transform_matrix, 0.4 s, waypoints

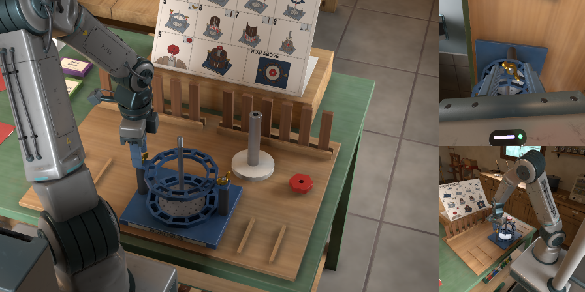R 421 64 148, 0 0 -100, 98 21 0, 40. Base. Camera -614 -482 1186, 71 25 -66, 33 -94 1
matrix: -0.208 0.978 -0.001 0.421 0.978 0.208 0.000 0.064 0.000 -0.001 -1.000 0.148; gripper: 0.040
base: 0.000 0.000 0.000

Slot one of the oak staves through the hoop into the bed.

matrix: -0.166 0.986 0.001 0.468 0.986 0.166 0.001 0.077 0.001 0.001 -1.000 0.195; gripper: 0.036
